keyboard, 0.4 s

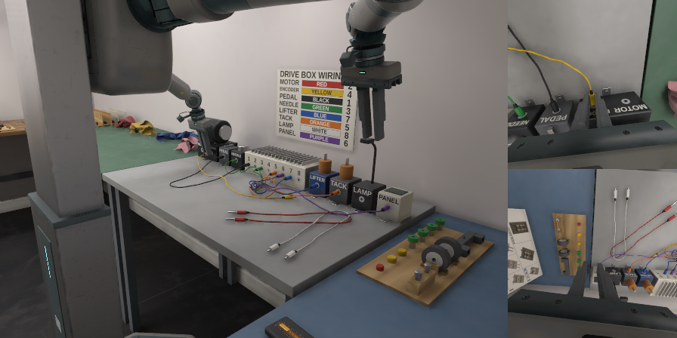R 284 165 868, 19 97 15, -59 -1 80, 23. L -217 413 1692, 18 97 16, -66 0 75, 13. Base. Camera 460, 0 28 96, 100 0 0

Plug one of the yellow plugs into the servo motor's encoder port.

L> d7 w5 x13
